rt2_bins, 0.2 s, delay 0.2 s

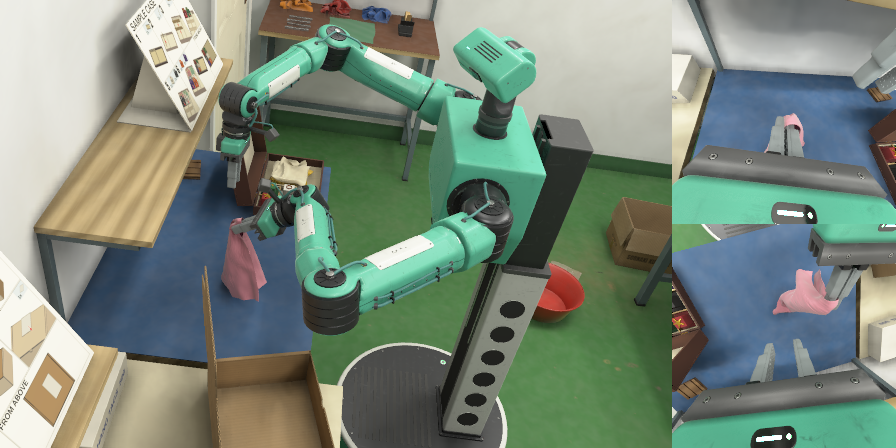R 644 14 1080, 0 13 -99, 6 99 13, 28. L 610 121 1015, 80 -16 -59, -19 -98 1, 2. Base. Camera 417 1350 2007, -3 -79 -61, -99 -6 13

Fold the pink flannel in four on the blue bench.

0 124 121 130 135 129 121 190 127 128 133 129 134 131 248 128 128 128
